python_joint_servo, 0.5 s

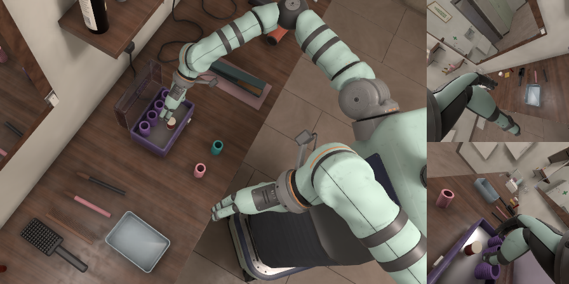R joints 39 87 -52 90 127 -42 -34, 488 -422 949, 8 0 -100, 75 65 6, 45, tips 13 11 104, 18 69 105, 4 68 105. L joints 144 35 -97 76 -99 94 -140, 466 -47 1351, 0 0 -100, -100 0 0, 81, tips 13 10 103, 18 -89 104, 3 -89 105. Torso joints 302. Camera 636 22 1985, -22 -29 -93, -95 27 15
right.servo_j([0.681, 1.512, -0.909, 1.579, 2.214, -0.729, -0.599])
right.gripper.move(0.045)
right.move_thumb(0.013, 0.011, 0.104)
right.move_index(0.018, 0.069, 0.105)
right.move_middle(0.004, 0.068, 0.105)
left.servo_j([2.521, 0.612, -1.695, 1.332, -1.727, 1.641, -2.437])
left.gripper.move(0.081)
left.move_thumb(0.013, 0.010, 0.103)
left.move_index(0.018, -0.089, 0.104)
left.move_middle(0.003, -0.089, 0.105)
torso.move(0.302)

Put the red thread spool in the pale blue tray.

right.servo_j([0.729, 1.461, -0.937, 1.515, 2.211, -0.844, -0.583])
right.gripper.move(0.046)
right.move_thumb(0.013, 0.010, 0.104)
right.move_middle(0.004, 0.069, 0.105)
left.servo_j([2.521, 0.612, -1.695, 1.333, -1.727, 1.641, -2.436])
